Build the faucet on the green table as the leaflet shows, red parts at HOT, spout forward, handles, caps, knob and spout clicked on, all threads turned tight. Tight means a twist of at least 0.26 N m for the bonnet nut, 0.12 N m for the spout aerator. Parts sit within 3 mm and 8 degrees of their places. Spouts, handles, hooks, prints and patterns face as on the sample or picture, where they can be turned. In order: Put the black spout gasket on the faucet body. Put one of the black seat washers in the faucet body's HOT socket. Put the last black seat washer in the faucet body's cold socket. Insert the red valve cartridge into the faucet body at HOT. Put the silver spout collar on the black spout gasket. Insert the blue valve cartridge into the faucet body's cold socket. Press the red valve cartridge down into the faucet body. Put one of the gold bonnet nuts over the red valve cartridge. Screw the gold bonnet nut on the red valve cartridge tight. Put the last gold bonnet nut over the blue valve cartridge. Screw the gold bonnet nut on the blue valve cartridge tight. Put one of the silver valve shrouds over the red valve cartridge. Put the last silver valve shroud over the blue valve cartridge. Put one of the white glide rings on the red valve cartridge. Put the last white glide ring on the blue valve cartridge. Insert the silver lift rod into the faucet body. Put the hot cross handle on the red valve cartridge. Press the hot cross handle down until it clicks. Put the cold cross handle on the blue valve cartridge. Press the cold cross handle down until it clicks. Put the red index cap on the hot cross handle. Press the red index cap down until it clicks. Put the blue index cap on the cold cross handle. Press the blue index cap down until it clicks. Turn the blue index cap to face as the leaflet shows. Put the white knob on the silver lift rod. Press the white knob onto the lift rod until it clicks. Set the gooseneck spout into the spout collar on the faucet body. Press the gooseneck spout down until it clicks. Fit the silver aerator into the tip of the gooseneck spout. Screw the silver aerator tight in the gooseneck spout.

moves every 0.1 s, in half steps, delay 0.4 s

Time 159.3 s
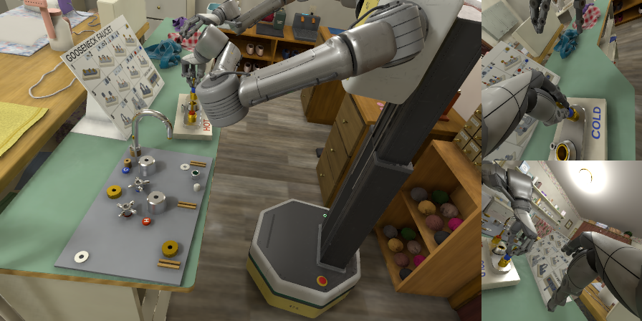C541 R469612555459579454448438441104t509490633i525612635m506613635r489613631e580556609 L474634508499600501566501425000t517456633i525442635m507441634r489455564e502585400

L503524494t499500500r500500502
L503524494t500501500m500500501r500501503
Lr500501503
Lt500501501i500499500m500499501r500501503
Lr500500503
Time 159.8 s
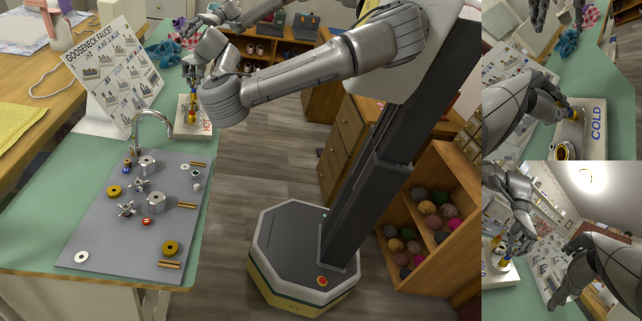C541 R469612555459579454448438441104t509490633i525612635m506613635r489613631e580557609 L474635508499600501566502425000t517456633i525442635m507441634r490455563e502586400

Lt500501501
L501526495
L501530495t499502500r500501501
L503534494
L502536492
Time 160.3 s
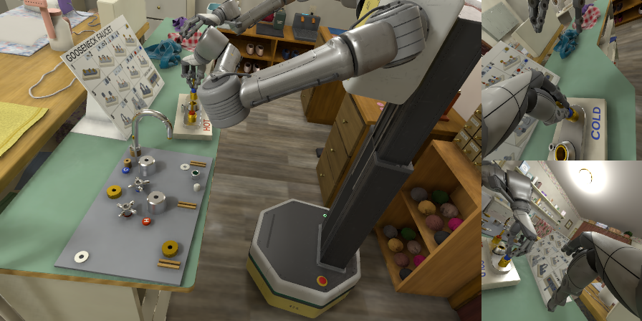C541 R469612555459579454448438441104t509490633i525612635m506613635r489613631e580557609 L474635508499600501566502425000t517456634i525442635m507442634r490456568e502586400

L502534492t499500500r500500501
L502532492t500496499i500502500m500501500r500499499
L503532494t500495499r500500497
L503534494t500495499r500500497
L502534492t500495499r500500497
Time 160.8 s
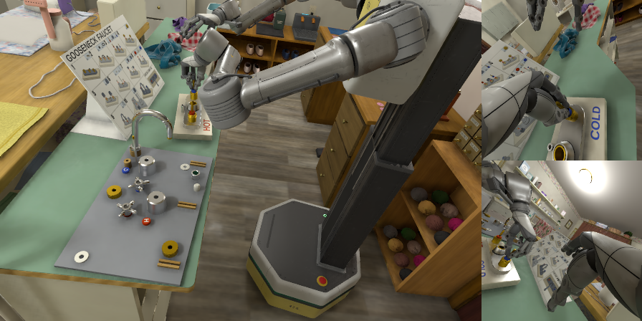C541 R469612555459579454448438441104t509490633i525612635m506613635r489613631e580557609 L474636508499600501566502425000t517457633i525442635m507442634r490457569e502587400

Lt500497500m500500501r500499497
Lt500498500i500499500m500499501
Lt500499500r500499500
Lm500498501r500500502
Lt499500500r500500503
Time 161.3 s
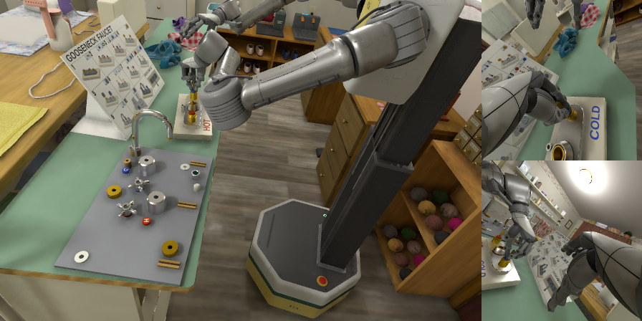C541 R469612555459579454448438441104t509490633i525612635m506613635r489613631e580557609 L474637508499600502566502425000t517457634i525443635m507443634r490456565e503588400

L501532495r500501503
L501538495t500501500i500499501
L502540492
L502542492496500498500t500498500i500499501
L502544492t500495499i500500501m500499501r500500499
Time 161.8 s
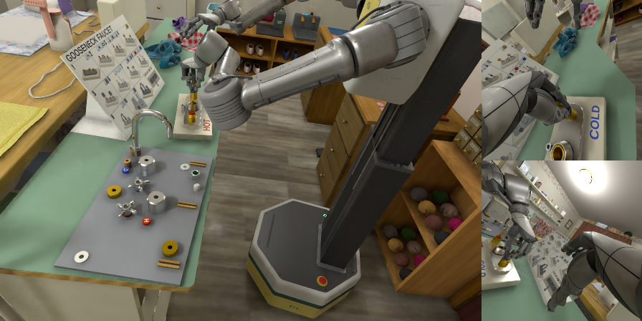C541 R469612555459579454448438441104t509490633i525612635m506613635r489613631e580557609 L474637508499600501566502425000t517458634i525443634m507443634r490455566e503588400

Lt500494498i500501500r500499497
L502546492t500495499i500499500
Lt500496499
Lt500496499
Lt500494499i500500501m500499501
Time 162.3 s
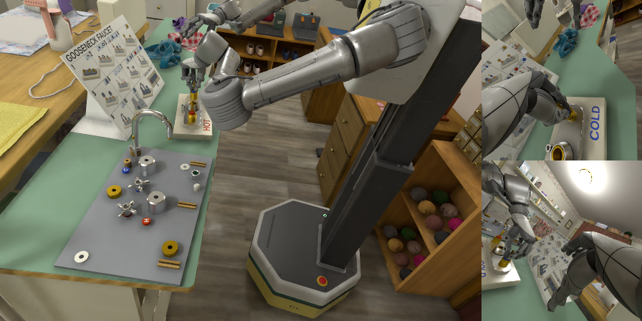C541 R469612555459579454448438441104t509490633i525612635m506613635r489613631e579557609 L474637509498600502566503425000t517459634i525444634m506443634r490456567e503588400

Lt501493499r500500499
Lt501493498r500499498
Lt500494498
L498508497499500498500t500497499
L502518492496500498500t500499500m500499500r500501501
L502520492t500501500
L506510490i500498500m500499500
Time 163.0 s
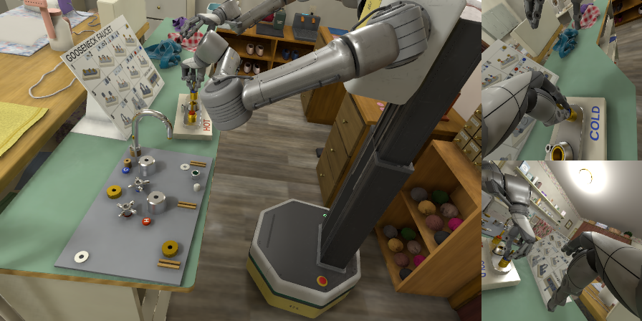C541 R469612555459579454448438441104t509490633i525612635m506613635r489613631e579557609 L474637509498600502566503425000t517459634i525445634m506444634r489455564e503588401

L506498490t500501500i500497500m500499500
L503482494m500498500
L501462495t499504500i500495500m500496500
L502446496t500503500
L505454497
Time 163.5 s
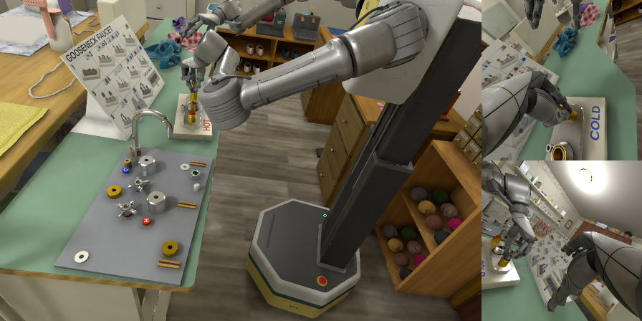C541 R469612555459579454448438441104t509490633i525612635m506613635r489613631e580557609 L473637509499600501566501425002t517461634i525444634m506442634r490455564e503588400

L503476498i500498500m500499500r500500502
Li501498501m500498501r500501504
Li501497501m500497501r500501505
Lr500501504
L501498497r500500503
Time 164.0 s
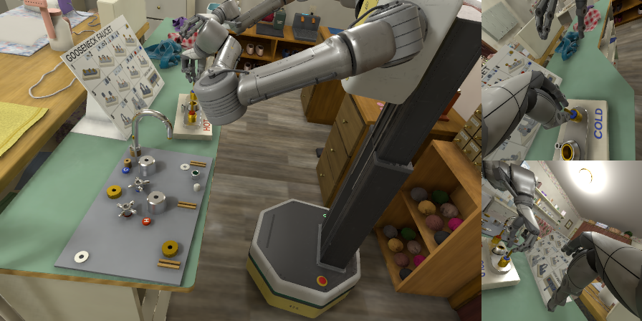C541 R469612555459579454448438441104t509490633i525612635m506613635r489613631e580556609 L474628508499600500566501425010t516464634i525438634m506438634r490455564e501583399

L502494496t500502500i500498500m500498500
L502480487
L503466473t500501500e491474477
L506470439
L509484404
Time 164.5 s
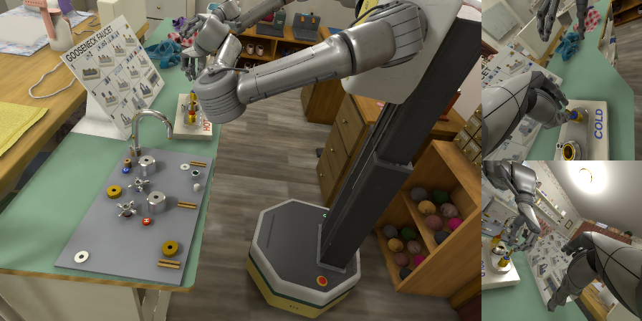C541 R469612555459579454448438441104t509490633i525612635m506613635r489613631e580556609 L474628508499600500566501425013t516464634i526435635m506435635r490456571e500582399

L510494381
L512496373
L512498385499500498500
L509506407e531478417
L505518444
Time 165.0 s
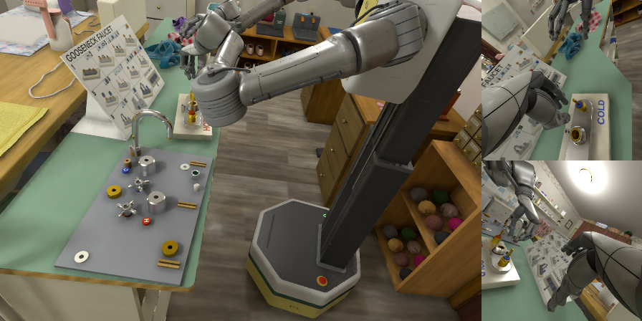C541 R469612555459579454448438441104t509490633i525612635m506613635r489613631e580556609 L475622496499600500566501425016t516466634i526433635m506433635r490456571e501579387

L502528476
L500522493
hold
hold
hold
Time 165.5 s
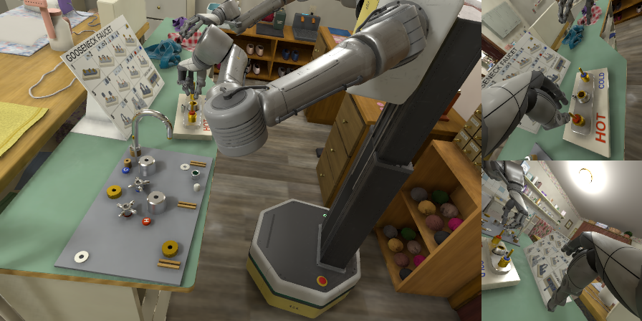C541 R469612555459579454448438441104t509490633i525612635m506613635r489613631e580556609 L477623470499600501566501425016t516466634i526433635m506433635r490456571e509575362

hold
L503516501t500499500i500501500m500501500
L501534502t501496500i500505500m500504500
L500540500
L501534497t501496500i500505500m500504500
L505524497t500499500i500501500m501500500
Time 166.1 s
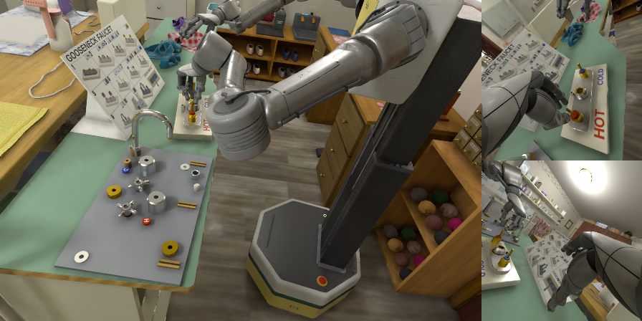C541 R469612555459579454448438441104t509490633i525612635m506613635r489613631e580556609 L476626469499600500566500425016t516466634i526433635m506433635r490456571e510577362

L503512498t500495499i499503499m500502499r500500499
Lt500499500i500501500m500502500r500500501
Lt500499500i500501500m500501500r499500500
L501500497t500496498i500503499m500502499r500500498
Lt500495498i499504499m500502499r500500497
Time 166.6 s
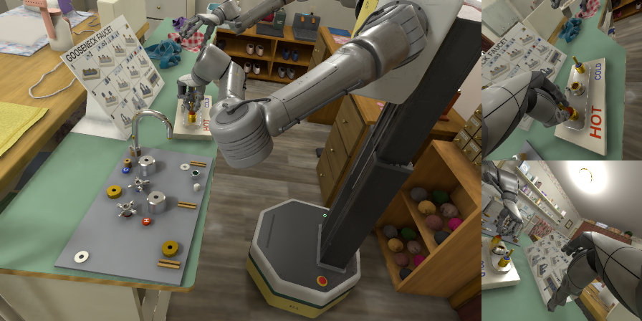C541 R469612555459579454448438441104t509490633i525612635m506613635r489613631e580556609 L477635469500600500566500425007t517461634i526439635m507438635r490456571e512582363

Lt500496499r500500497
Lt500499500i500501499r500500497
L502502499i500501499r500500497
L502506499r500499497
L502510496t500499500
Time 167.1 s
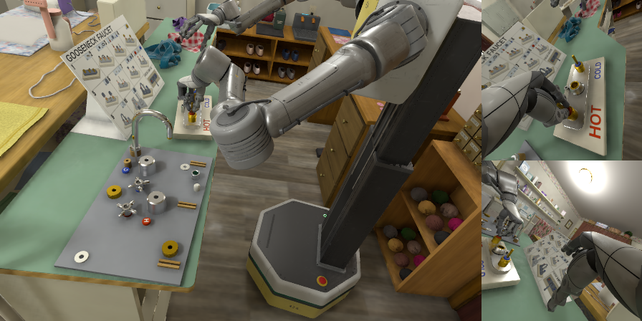C541 R469612555459579454448438441104t509490633i525612635m506613635r489613631e580556609 L477636469500600500566500425000t517457633i525441635m507440634r489456569e512582363

L502514496
L501516497
L502522496t500498499i500501500
L502528496t500496499r500499499
L502532496t500496499i500501501r500499498
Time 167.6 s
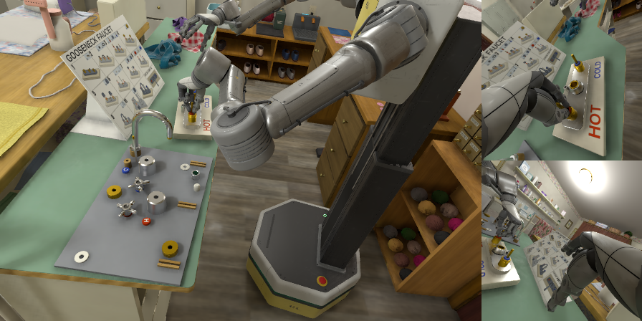C541 R469612555459579454448438441104t509490633i525612635m506613635r489613631e580556609 L477637469499600500566501425000t517457633i525441634m507440634r489455564e513583363

L503536494t500495499
L503538494t500495499
L502540492t500495499
hold
hold
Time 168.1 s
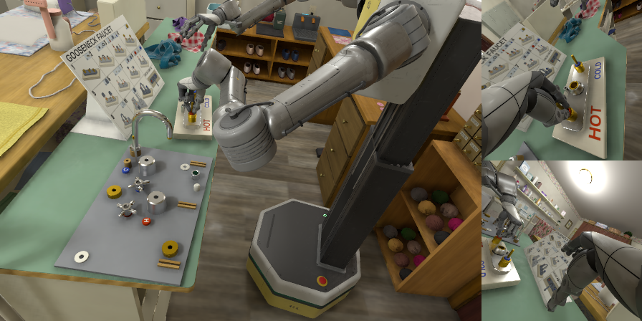C541 R469612555459579454448438441104t509490633i525612635m506613635r489613631e580557609 L476637470498600501566502425000t517459634i525444634m507442633r489454563e513584363

L502540492
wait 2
L504540491498500497500
L503542489502500496500
L503542489504498495500
L502542487504498495500
L502542487505500497500
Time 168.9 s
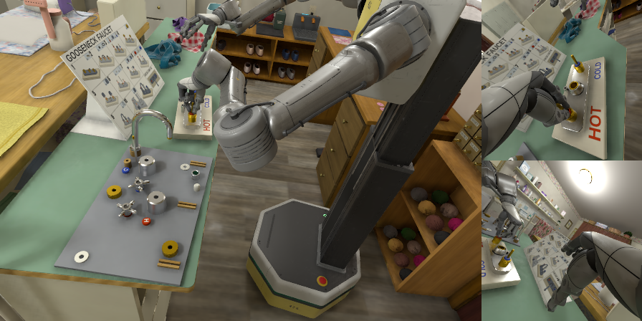C541 R469612555459579454448438441104t509490633i525612635m506613635r489613631e579557609 L476637470498600502566503425000t517460634i525445634m507442633r489454562e513585363

L502542487505500497500
L502542487502498496500
L501542490500498496500
hold
L501544490
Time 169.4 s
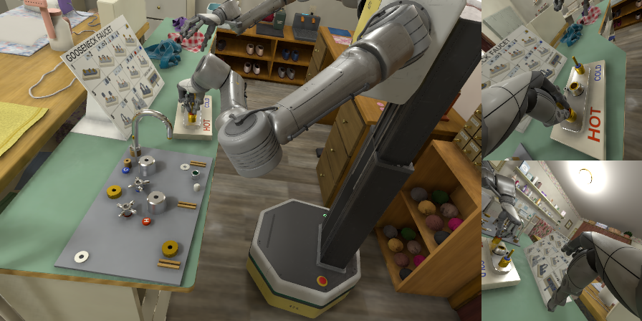C541 R469612555459579454448438441104t509490633i525612635m506613635r489613631e579557609 L476637470499600508566507425000t517459634i525444634m507441633r489454562e516586361

hold
hold
L500514496499500498500t500496499i500499500
L501522495496500498500t499501500i500495501m500497502r500501503
L502518496t499506501i501492501m500494502r500502507
L503510494t499507501i501490502m500492503r500502508
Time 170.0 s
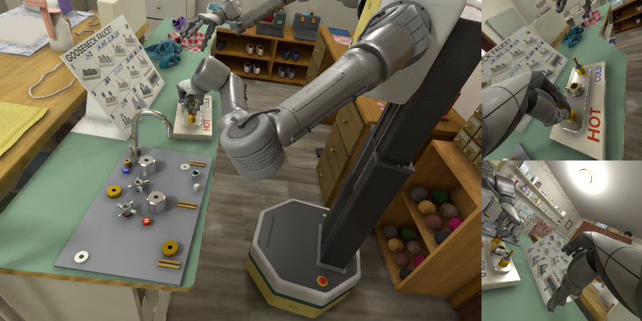C541 R469612555459579454448438441104t509490633i525612635m506613635r489613631e579557609 L476637469499599510566508425000t517458634i525444634m507441633r489454562e517586359

L501500497t499508501i501490502m500491503
L500490500497498499500i500490502m500491503
L503474501495498499500t500501500i500498500m501492503
L504458500491500501500m500499501
L503450501489502502500i500502500m500502500
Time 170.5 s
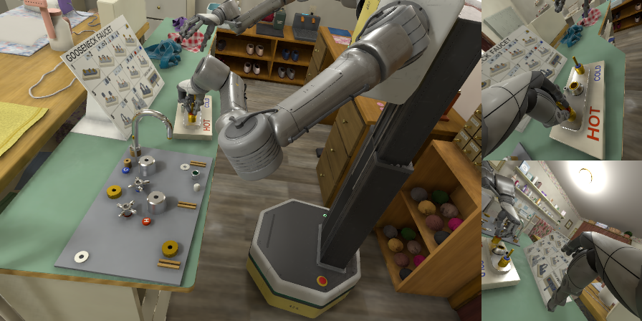C541 R469612555459579454448438441104t509490633i525612635m506613635r489613631e580557609 L477638469500600509566507425006t516462634i525440634m506439633r489456569e516586359

L503454501489500502500m500503499
L503470501i500501500
hold
hold
hold
